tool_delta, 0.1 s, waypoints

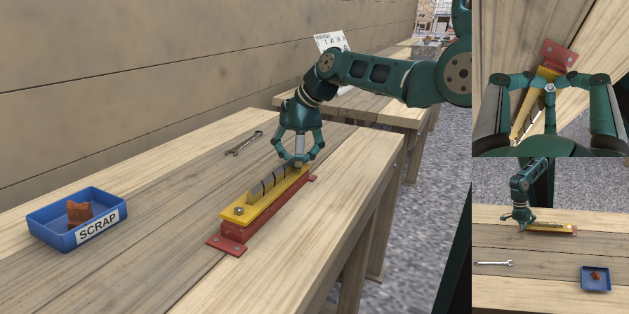R 144 342 748, -1 100 0, 79 1 -61, 15, tips 0 -16 135, 13 8 135, -14 8 136. Base. Camera 389, 0 40 92, 100 -1 0

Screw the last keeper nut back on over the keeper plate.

R499500500499500485501t500498500i500501500m500500500 B500500500
